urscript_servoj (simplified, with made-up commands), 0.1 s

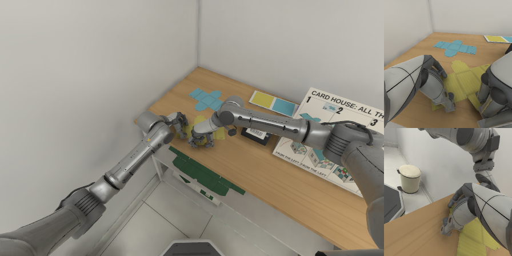R joints 48 40 -65 101 82 -55 -25, 542 -51 816, -14 -1 -99, 6 100 -2, 18, tips 16 27 122, 18 74 124, 7 47 80, -11 44 71. L joints 24 16 -35 93 26 -54 50, 647 12 807, -6 -54 -84, -100 9 1, 29, tips 15 -19 122, 16 -82 123, 7 -47 80, -11 -43 71. Torso joints 775. Base. Head -1 51. Camera 127 -2 1468, 63 -1 -78, -2 -100 0
right: servoj([0.8422, 0.6932, -1.1349, 1.7596, 1.4313, -0.9611, -0.4431])
right: rq_move(211)
right: set_thumb([0.016, 0.027, 0.122])
right: set_index([0.018, 0.074, 0.124])
right: set_middle([0.007, 0.047, 0.080])
right: set_ring([-0.011, 0.044, 0.071])
left: servoj([0.4125, 0.2719, -0.6180, 1.6185, 0.4470, -0.9422, 0.8648])
left: rq_move(184)
left: set_thumb([0.015, -0.019, 0.122])
left: set_index([0.016, -0.082, 0.123])
left: set_middle([0.007, -0.047, 0.080])
left: set_ring([-0.011, -0.043, 0.071])
set_torso([0.775])
set_base([0.000, 0.000, 0.0000])
set_head([-0.0194, 0.8945])

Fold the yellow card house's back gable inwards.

right: servoj([0.8591, 0.7100, -1.1221, 1.7855, 1.4240, -0.9683, -0.4274])
right: rq_move(213)
right: set_index([0.017, 0.074, 0.123])
right: set_middle([0.007, 0.046, 0.080])
left: servoj([0.4082, 0.2679, -0.6226, 1.5921, 0.4517, -0.9243, 0.8547])
left: rq_move(161)
left: set_thumb([0.014, -0.014, 0.124])
left: set_index([0.013, -0.091, 0.125])
left: set_middle([0.007, -0.048, 0.080])
left: set_ring([-0.011, -0.044, 0.072])
set_base([0.000, 0.000, -0.0003])
